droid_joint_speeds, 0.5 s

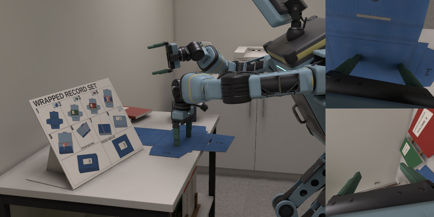R joints 79 55 -32 108 37 -44 -59, 680 -324 280, 96 22 -16, -15 -7 -99, 110. L joints 116 11 -97 75 88 -81 38, 563 26 14, 1 0 -100, 45 90 0, 110. Torso joints 362. Base. Camera 660 1721 564, -1 -97 -24, -100 2 -1

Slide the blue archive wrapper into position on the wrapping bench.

[0.00, 0.00, 0.00, 0.00, 0.00, 0.00, 0.00, 0.00, -0.01, 0.07, 0.00, 0.06, -0.02, 0.02, -0.06, 0.00, 0.000, 0.000, 0.000, 0.000]
